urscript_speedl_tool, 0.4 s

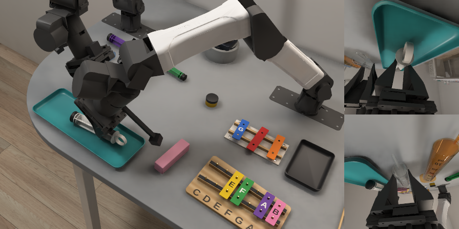R -162 666 708, 44 84 -30, 55 1 84, 31. L -116 666 553, -50 82 27, -51 -2 -86, 19. Camera 1486, 5 73 68, 100 -7 0

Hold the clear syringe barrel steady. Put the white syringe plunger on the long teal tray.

speedl(in_tool([0.000, 0.000, 0.000, 0.00, 0.00, 0.00]), a=5) # right
rq_move(184) # right
speedl(in_tool([-0.003, 0.006, 0.005, -0.02, -0.02, 0.02]), a=5) # left
rq_move(223) # left
